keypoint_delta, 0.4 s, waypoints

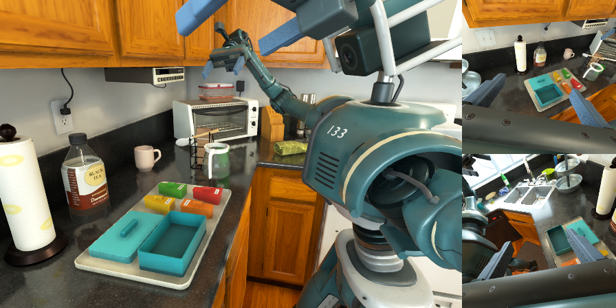R -31 26 801, -24 48 -84, -93 15 35, 91. L 3 -29 300, -67 42 61, 71 11 70, 110. Base. Camera 1398, 1 33 94, 100 -2 0

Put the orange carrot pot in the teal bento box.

R513578460421530519484537574 L500500500 B500500500
